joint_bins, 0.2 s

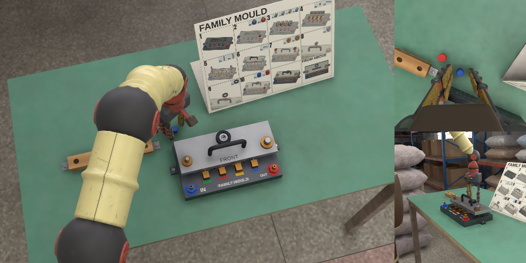R joints 46 38 32 76 0 34 -57, 467 -456 27, 0 0 -100, 18 -98 0, 42. Torso joints 284. Base. Camera -99 -149 1433, 33 -23 -91, -56 -83 1

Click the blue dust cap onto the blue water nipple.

128 129 128 128 128 128 128 81 128 128 128 128
